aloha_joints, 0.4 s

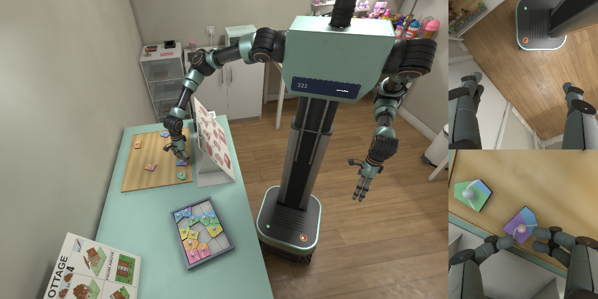R joints -36 67 80 74 -51 103, 250 -611 39, 0 0 -100, -42 -91 0, 26, tips 0 -22 130, 12 21 131, -12 21 130. L joints -47 6 135 6 -88 1, 172 242 85, 0 -3 -100, -100 7 0, 126, tips 0 75 145, 12 -74 147, -12 -74 147. Torso joints 869. Base. Camera 960 -30 930, -66 -30 -69, -37 93 -5
[-0.813, 0.112, 2.358, 0.110, -1.544, 0.011, 1.00, 0.000, 0.075, 0.145, 0.012, -0.074, 0.147, -0.012, -0.074, 0.147, -0.621, 1.166, 1.396, 1.291, -0.895, 1.796, 0.20, 0.000, -0.022, 0.130, 0.012, 0.021, 0.131, -0.012, 0.021, 0.130, 0.869, 0.000, 0.000, 0.000]

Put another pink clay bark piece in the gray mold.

[-0.813, 0.112, 2.358, 0.110, -1.543, 0.011, 1.00, 0.000, 0.075, 0.145, 0.012, -0.074, 0.147, -0.012, -0.074, 0.147, -0.617, 1.162, 1.401, 1.282, -0.900, 1.801, 0.20, 0.000, -0.022, 0.130, 0.012, 0.021, 0.130, -0.012, 0.021, 0.130, 0.869, 0.000, 0.000, 0.000]
